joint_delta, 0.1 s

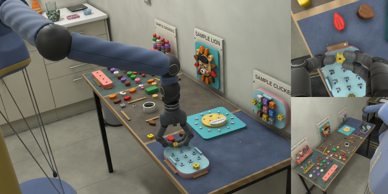R joints 103 105 -127 84 -65 -1 109, 317 -956 833, 0 0 -100, 78 -62 0, 15, tips 0 -20 158, 15 17 160, -15 17 160. Torso joints 815. Base. Camera -620 -1880 1735, 59 67 -45, 71 -70 -11

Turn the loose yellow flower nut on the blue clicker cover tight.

R538505478496486490733486t500509496i500492496m500492496 B500500500
